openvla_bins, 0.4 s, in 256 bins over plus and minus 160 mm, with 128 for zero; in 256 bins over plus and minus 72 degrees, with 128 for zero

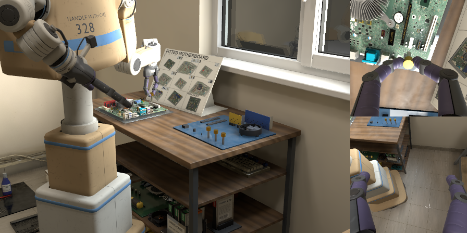R -167 -54 1112, 48 44 76, 71 32 -63, 126, tips 0 -74 146, 0 74 147. L -114 -113 2184, 0 90 44, 59 -35 72, 12, tips 0 14 145, 0 -14 146. Base. Camera 651, -1 -95 -30

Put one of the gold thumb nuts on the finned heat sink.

128 128 128 128 128 128 255 128 128 128 128 128 128 77 114 163 122 103 117 0 128 128 128 128 128 128 128 128 128
